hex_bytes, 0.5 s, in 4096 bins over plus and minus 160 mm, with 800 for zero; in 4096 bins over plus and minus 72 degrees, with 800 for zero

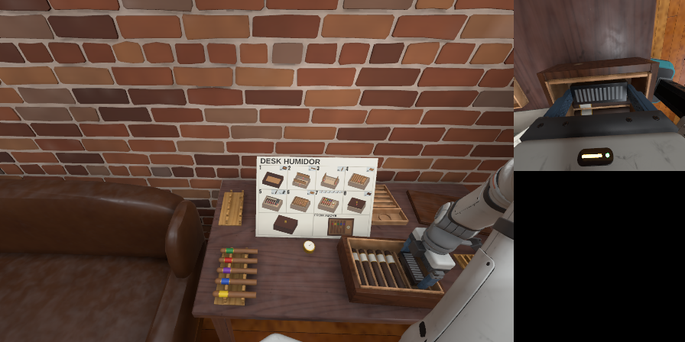R 475 640 322, -1 100 0, -7 0 -100, 99. Base. Camera 707, 0 64 77, 100 0 0

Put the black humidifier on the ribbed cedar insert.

80280692E800800800333800800800
